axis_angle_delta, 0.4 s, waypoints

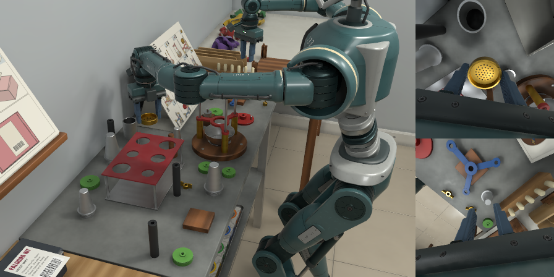R 460 -337 163, 0 0 -100, 94 -35 0, 32. L 592 175 109, 0 0 -100, -57 -82 0, 57. Base. Camera -162 1244 828, 38 -76 -53, -89 -45 1

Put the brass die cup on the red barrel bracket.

right position: 0.0 0.0 0.0
left position: 0.0 0.0 3.9; rotation: 0.34 0.83 0.44 0.1; gripper: 4.9
base: 0.0 0.0 0.0
